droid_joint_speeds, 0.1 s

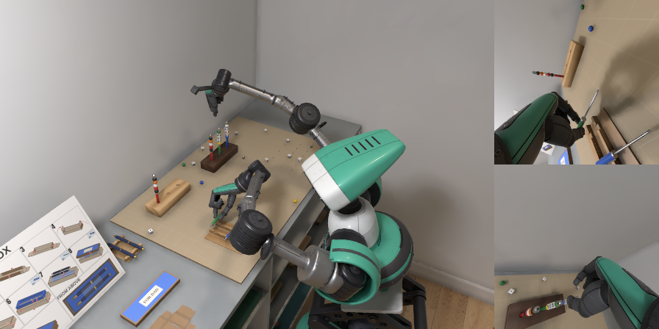R joints 149 28 -120 44 82 -92 55, 680 -401 255, 0 -11 -99, 60 -79 9, 12, tips 15 28 124, 15 66 126, 6 43 74, -10 40 66, -21 39 60. L joints 134 9 -100 99 68 -98 59, 538 -10 64, 15 57 -81, -97 25 0, 0, tips 15 -36 125, 16 -56 126, 6 -43 73, -10 -40 65, -21 -39 58. Torso joints 123. Base. Camera 158 1044 1092, 21 -78 -58, -97 -26 1

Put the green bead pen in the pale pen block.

[0.05, -0.01, 0.01, -0.03, 0.00, -0.03, -0.03, 0.88, 0.000, 0.000, 0.000, 0.000, 0.000, 0.000, 0.000, 0.000, 0.000, 0.000, 0.000, 0.000, 0.000, 0.000, 0.000, -0.02, 0.08, 0.17, -0.32, 0.08, 0.35, 0.20, 1.00, 0.000, 0.000, 0.000, 0.000, 0.000, 0.000, 0.000, -0.001, -0.016, 0.000, 0.000, -0.015, 0.000, 0.000, 0.000, -0.015, 0.000, 0.000, 0.00]
